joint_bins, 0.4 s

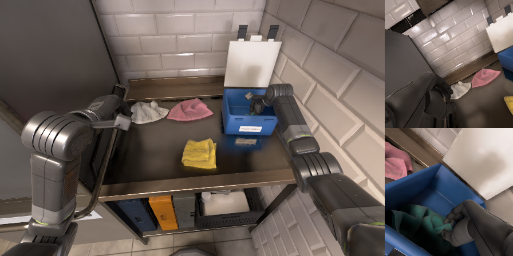R joints 51 23 -13 53 24 -64 1, 663 -370 930, 0 0 -100, 100 -8 0, 13, tips 15 31 125, 21 58 126, 4 60 125, -12 58 122, -27 62 109. L joints 30 19 -16 136 13 -97 33, 459 153 1132, 41 -17 -89, -91 -2 -42, 19, tips 15 -30 124, 21 -63 125, 4 -64 125, -12 -64 122, -28 -66 110. Torso joints 382. Base. Head -6 46. Camera 73 -9 1475, 69 -7 -72, -10 -100 0

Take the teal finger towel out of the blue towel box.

128 128 128 128 128 128 128 0 128 133 128 128 121 127 128 123 128 128 122 127 128 123 128 128 128 128 128 128 128 128 49 128 128 128 128 128 128 128 128 128 128 128 128 128 128 128 128 128 128 128 128 128
